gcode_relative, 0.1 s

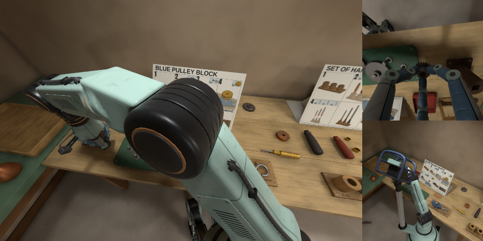R 369 458 106, 1 0 -100, 82 57 1, 18, tips 0 -16 146, 15 9 146, -15 9 146. Base. Camera 67 196 557, 62 -12 -78, -19 -98 0

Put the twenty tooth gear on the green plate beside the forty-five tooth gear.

G91 G1 X-8.8 Y-19.5 Z4.0 A-0.2 B0.4 C2.4 S3.6
